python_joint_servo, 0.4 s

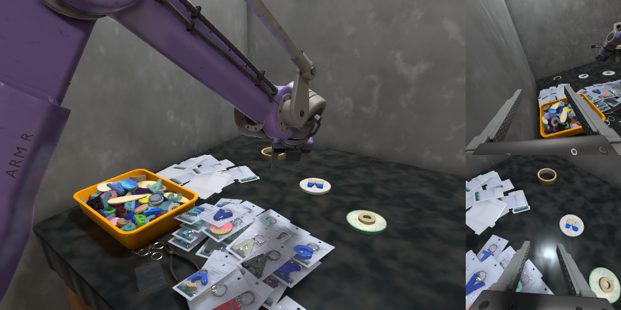R joints 45 31 121 34 56 133, 496 -580 127, 61 -6 -79, -13 -99 -2, 51. L joints 3 -7 127 91 51 71, 428 12 323, 66 -75 -8, -75 -63 -21, 80. Torso joints 278. Camera -191 -403 451, 92 -6 -38, -8 -100 -4
right.servo_j([0.783, 0.545, 2.110, 0.590, 0.981, 2.315])
right.gripper.move(0.051)
left.servo_j([0.047, -0.123, 2.224, 1.586, 0.895, 1.241])
left.gripper.move(0.080)
torso.move(0.278)

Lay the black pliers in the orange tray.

right.servo_j([0.785, 0.366, 2.226, 0.649, 1.085, 2.128])
right.gripper.move(0.041)
